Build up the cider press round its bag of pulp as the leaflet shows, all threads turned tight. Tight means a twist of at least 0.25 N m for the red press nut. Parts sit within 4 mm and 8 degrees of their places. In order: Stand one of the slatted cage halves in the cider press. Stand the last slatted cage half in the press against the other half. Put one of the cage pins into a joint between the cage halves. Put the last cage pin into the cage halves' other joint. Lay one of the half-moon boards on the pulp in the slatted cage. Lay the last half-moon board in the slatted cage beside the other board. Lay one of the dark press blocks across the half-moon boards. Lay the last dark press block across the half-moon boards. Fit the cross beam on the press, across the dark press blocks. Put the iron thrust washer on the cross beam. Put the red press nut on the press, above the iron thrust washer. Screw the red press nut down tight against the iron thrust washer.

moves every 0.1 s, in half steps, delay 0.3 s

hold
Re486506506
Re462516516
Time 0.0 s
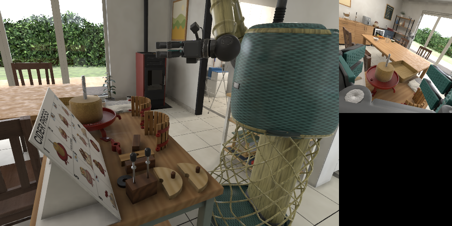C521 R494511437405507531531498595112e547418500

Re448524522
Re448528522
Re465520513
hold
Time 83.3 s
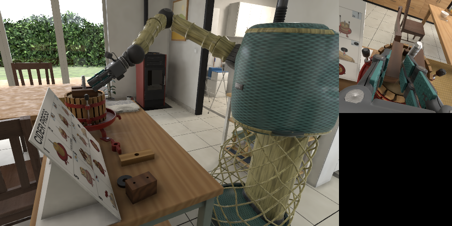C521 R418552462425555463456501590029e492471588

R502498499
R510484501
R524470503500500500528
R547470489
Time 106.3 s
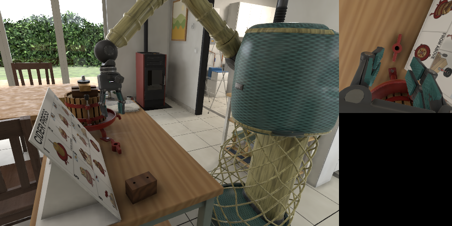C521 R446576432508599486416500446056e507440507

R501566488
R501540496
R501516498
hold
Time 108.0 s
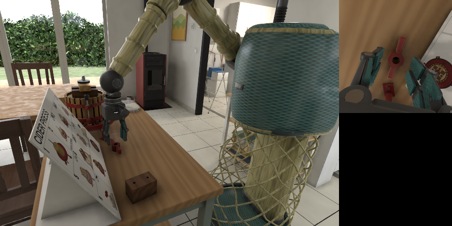C521 R449600426500600499417500444056e510454480

hold
hold
R500500500500500500460
R500500500500500500460
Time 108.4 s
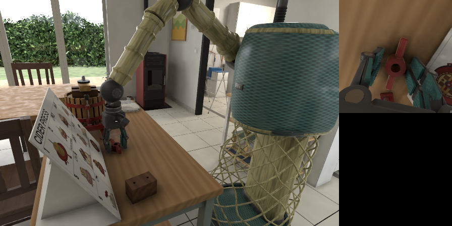C521 R448608426501600500417500444056e508460478

R500500500500500500460
R502500501500500500462
R500500500
hold
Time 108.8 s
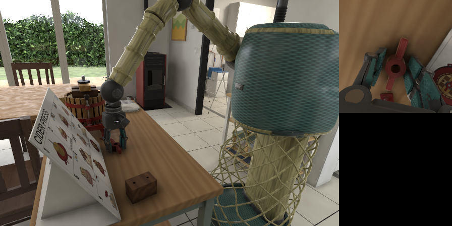C521 R449608426500600500417500444031e508459478

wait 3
R500474500
R499444504e513462520
R495410509500498500500e519444535
R491390518500496500500e523436542
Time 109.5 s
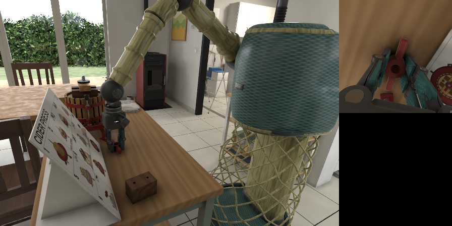C521 R449608426501600500417500444031e508458478

R482386526500496500500e523436548
R478388531500494500500
R475392534501494498500
R472394538501494498500
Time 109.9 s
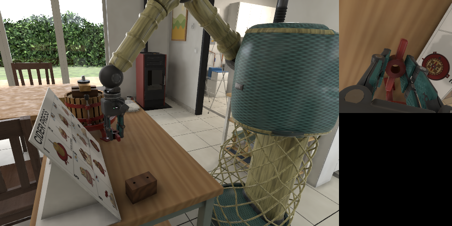C521 R447592428500600500418500443031e512449484

R467396542500494500500
R462400545500494500500e506464558
R456402545500492500500
R449408548500492500500
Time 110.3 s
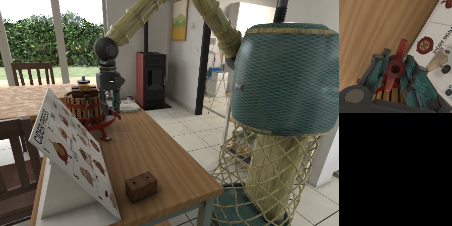C521 R442568435500600500420500440031e516437495

R439418551500494500500
R432428553500494500500
R421442556500494500500
R416458559500494500500e462526539
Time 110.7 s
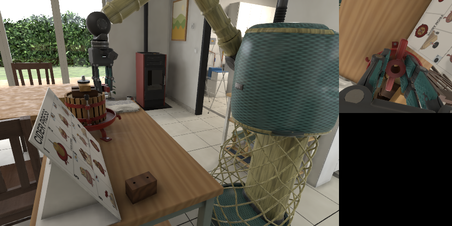C521 R431546447500600499424500435031e516430510

R420478552e458534531
R433492545e463534520
R459502526e474524509
R480506511
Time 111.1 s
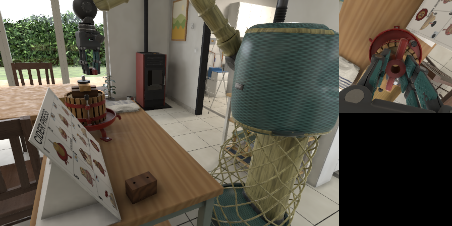C521 R416535457501600499427500432031e511433516

hold
R501500498
hold
hold
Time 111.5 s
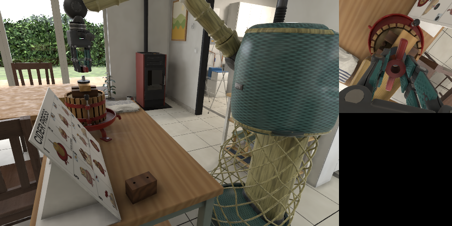C521 R406535464501600499427500432031e505439519

hold
hold
hold
R502498499
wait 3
R501502498
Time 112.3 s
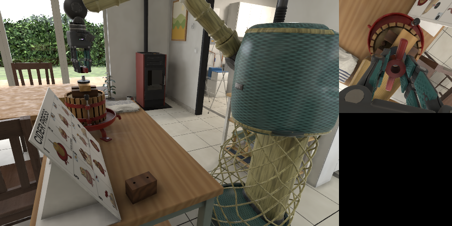C521 R406535464500600499427500432031e505439519

R499508498502500499500
R499514498
R501516498
R502516501
R501512502500506500500
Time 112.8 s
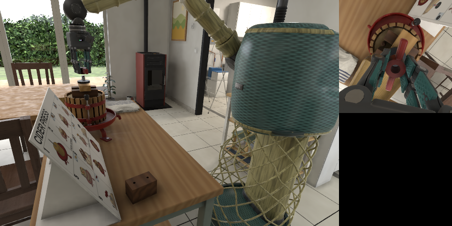C521 R406537463501600500427501432031e505440518

R500508500500544500500
R501502498500584500500
R502500499502604501500
R502500499502608501500e521494448
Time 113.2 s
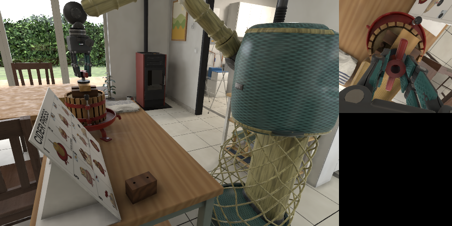C521 R406540463501600500423501436031e504441517

R502500499502608501500
R501500498502606501500
R501500498502606501500
R501500498502600501500
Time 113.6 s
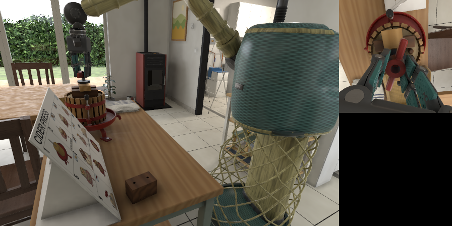C521 R406540464501600499400501507031e508439508

R501500498500562500500
R501498498500522500500
hold
hold
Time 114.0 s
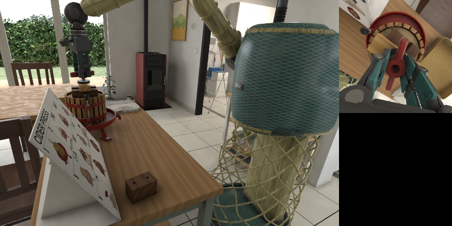C521 R406541464500600499433501574031e514440495

R501500498500498500540
R501500498500498500540
R500500500500500500540
R502500501500500500537
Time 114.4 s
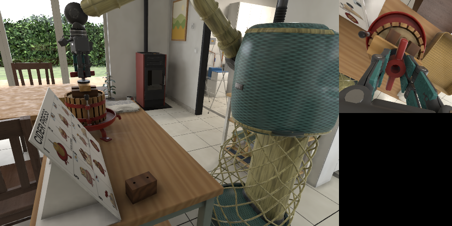C521 R406541463500600499434501575034e514440494

R502500501
hold
R504500501
R525502507501494498500
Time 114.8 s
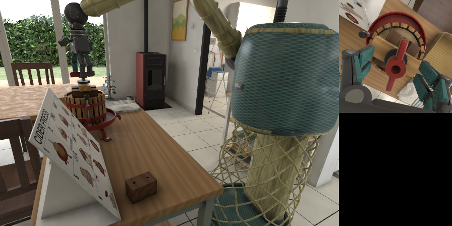C521 R406541463500600499434501575091e514440494

R552504515500490500500e529462515
R575502522500490500500e547446518
R586498519500490500500e556444514
R579498492500488500500e552456499
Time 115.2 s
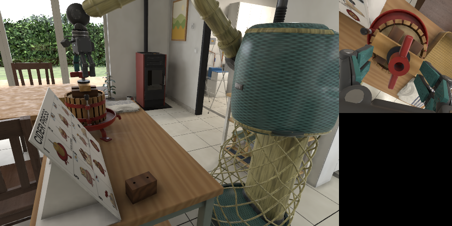C521 R409541465501600499432501573091e515438494

R561500462501488498500e540476483
R530500434502488499500e517500470
R499502418501490498500
R468502416500490500500
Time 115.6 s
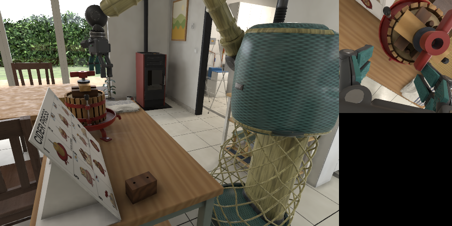C521 R427542464500600499426501567092e528426496

R446504422500488500500
R428502439500488500500
R421502464498488499500
R427502501498490499500
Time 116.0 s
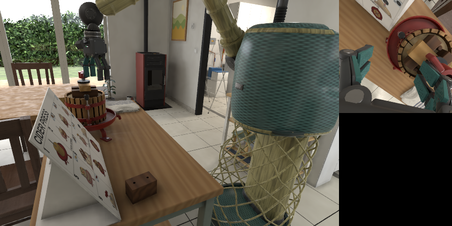C521 R422542447500600500420500561091e523434487

R439502538499490502500
R465502569499488502500
R493500590498488501500e493472560
R523498598498490501500e514448565
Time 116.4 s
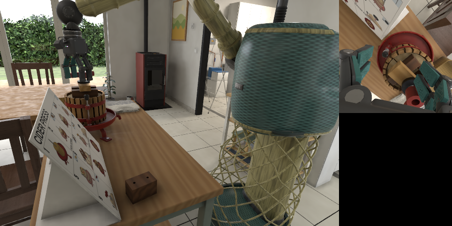C521 R408542444501600500416501555091e514444487

R549498598500490500500e530436561
R566498580502490501500
R575498555502490501500
R578500519501490498500
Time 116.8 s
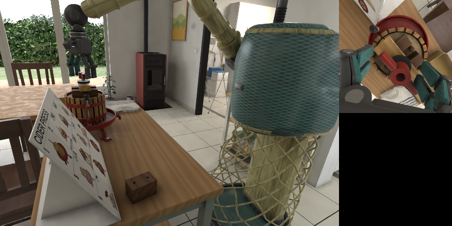C521 R410543465500600499411501547091e514436501

R572498483501490498500
R551500448501488498500
R526500424501488498500
R495500409501490498500e491524458
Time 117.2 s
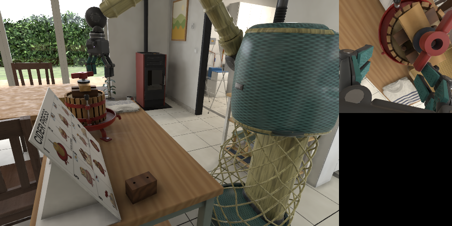C521 R424543472500600499408501540091e522427506

R473502407500490500500e475540457
R453502420500488500500e462550466
R440502441500488500500e453556476
R430502477500490500500
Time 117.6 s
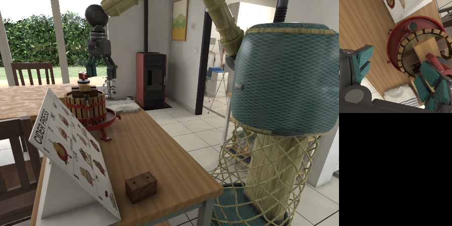C521 R426543453501600499405501532091e523429497

R430502513499490502500
R445502553498488501500
R466502582498488499500
R491500604500490500500
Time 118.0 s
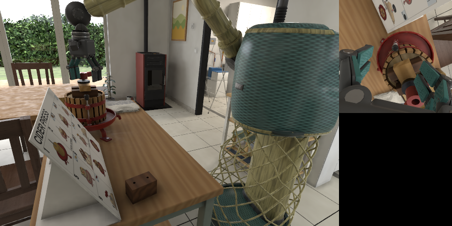C521 R413543447501600500403501524091e513440494

R512500608499490502500e508458571
R537498596499490502500e523448571
R554498580500490500500
R569498543501490498500
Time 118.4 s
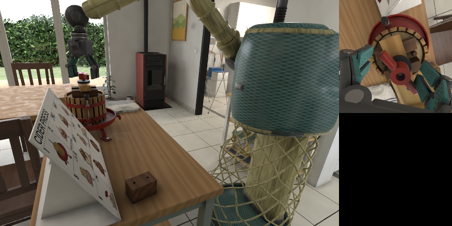C521 R409543464501600500401501517091e510439503

R573498507502488499500
R564500465502488501500
R548500435500490500500
R526500412501490498500
